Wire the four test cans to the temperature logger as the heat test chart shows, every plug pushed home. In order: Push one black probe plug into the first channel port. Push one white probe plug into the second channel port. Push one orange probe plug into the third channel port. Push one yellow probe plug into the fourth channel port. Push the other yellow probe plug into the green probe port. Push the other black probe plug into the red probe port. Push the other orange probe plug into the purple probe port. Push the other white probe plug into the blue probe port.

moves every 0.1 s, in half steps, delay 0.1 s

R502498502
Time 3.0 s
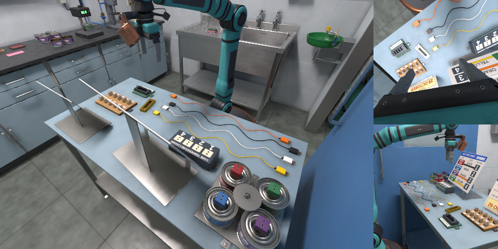C542 R460571434500600500563500423110

B498503500
B492512500
B484523500
B476535500
B470543500
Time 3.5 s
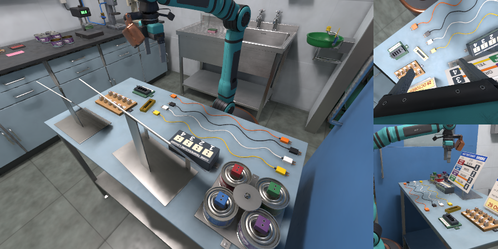C542 R467571432500600500563500423110

B465550501
B463553501
B463553500
B465550500
B469544501
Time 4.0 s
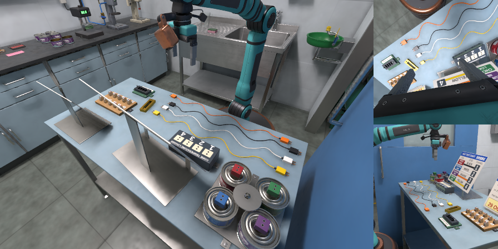C542 R498571423500600500563500423110

B475536501
B483526500
B491514500
hold
hold
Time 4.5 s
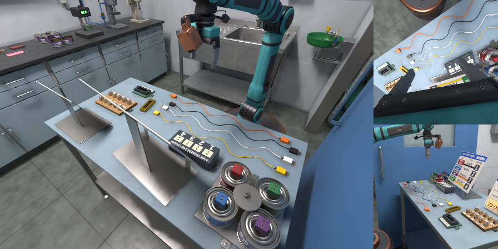C542 R514571418500600500564500423110

hold
hold
R492508510500498500460
R481520521500494502460
R464538536502484504460
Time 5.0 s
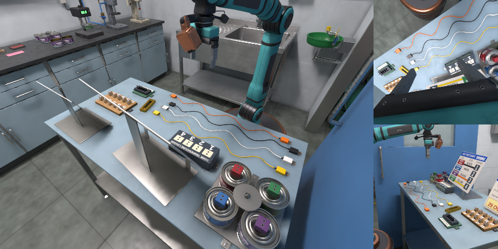C542 R513572419500600500564500423093

R454548546504472508460
R445560555511454512471
R441566557515438515500
R443566557519426515500
R446564553523418515500
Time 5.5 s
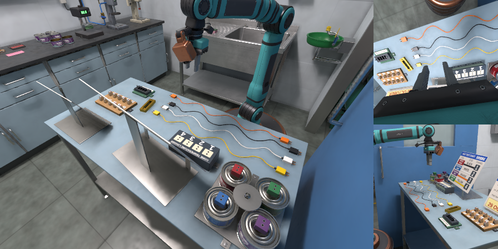C542 R502584429493600505583509446035

R450560550527416515500
R452560546529414515500
R454558546533414512500
R454560544535414510500
R456562544538416508500
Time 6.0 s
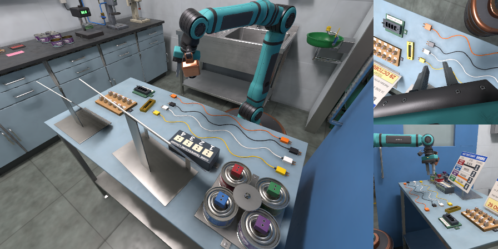C542 R491598440476596515597523509035

R458566542540418506500
R458572540542422504500
R460578538542426502500
R464582536540436502500
R469582531536446500500
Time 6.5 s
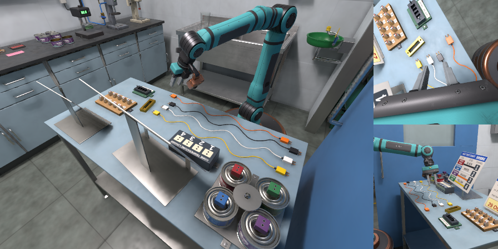C542 R481613448461589525573513568035

R477578525526462501500
R485572517518474499500
R492558508510486500500
R498542504
R502522502
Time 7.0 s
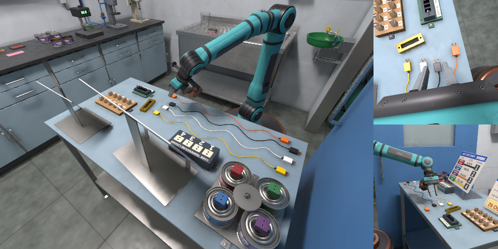C542 R476629452455584529554500584035

hold
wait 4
R502496502
hold
hold
R500516500500500502500
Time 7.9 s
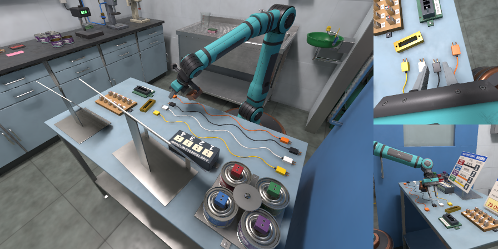C542 R477631453455584529554500584035

R500538498
R500558498
R500564498
R500554500
R502540502500498500500
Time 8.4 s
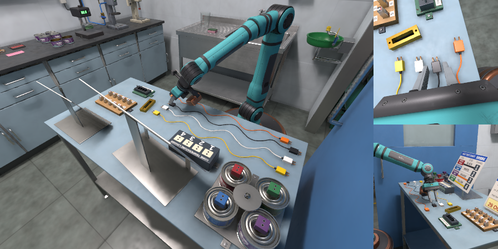C542 R476641452454584529554500584035

R502520502
hold
hold
hold
R502498500500500500465
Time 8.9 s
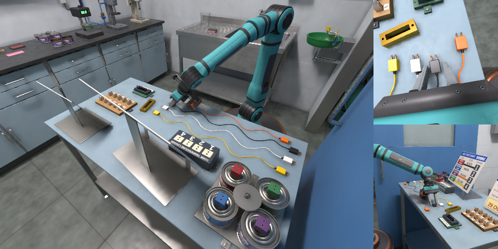C542 R476645452454584529553500585035

hold
hold
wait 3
R502480500
R502458498
R509428484498500498500
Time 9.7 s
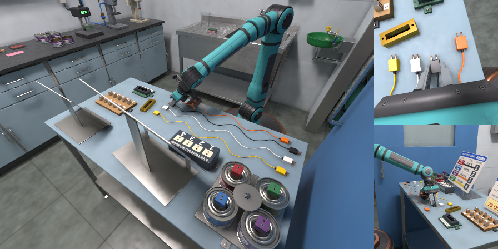C542 R476645452454584529553500585024

R518410465496500492500
R533400434489500482500
R544402412483502473500
R551412395474502463500
R553424391470500457500
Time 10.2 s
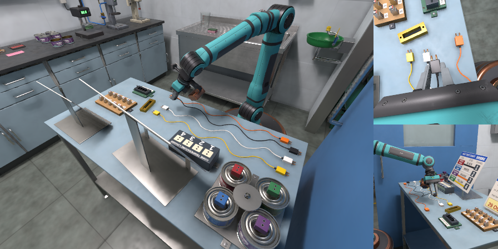C542 R481627443461589524553500585024

R551434391468500451500
R551442393466500450500
R551448393463500448500
R551454393463500446500
R551458393463500444500
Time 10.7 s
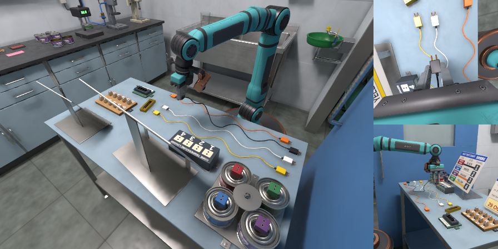C542 R492613420494600503554501584024

R551464393463500444500
R551468391461500444500
R553472389461502444500
R553478385463502444500
R552486383465500446500
